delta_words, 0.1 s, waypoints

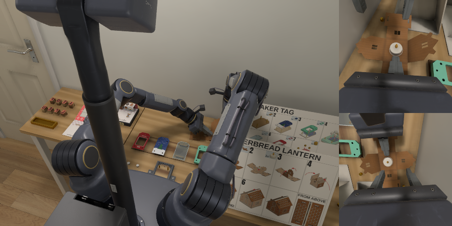R 265 861 895, -8 99 6, 17 -5 98, 60. L 205 957 878, 74 66 -14, -18 0 -98, 0. Base. Camera 974, 0 68 73, 100 0 0

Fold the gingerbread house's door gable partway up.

R left 1 down 1 tipright 1 L left 6 down 6 tipleft 1 B500500500
